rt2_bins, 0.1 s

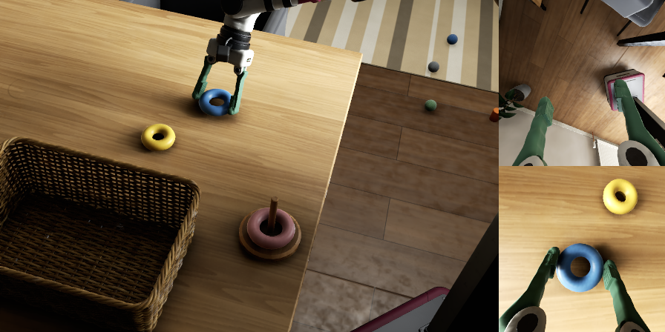R 300 -578 27, 42 25 -87, 51 -86 0, 72. L 533 382 181, 0 0 -100, 0 -100 0, 100. Camera 721 244 871, -35 -56 -75, -88 48 5

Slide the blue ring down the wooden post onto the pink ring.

0 129 134 139 129 128 134 102 128 128 128 128 128 128 0
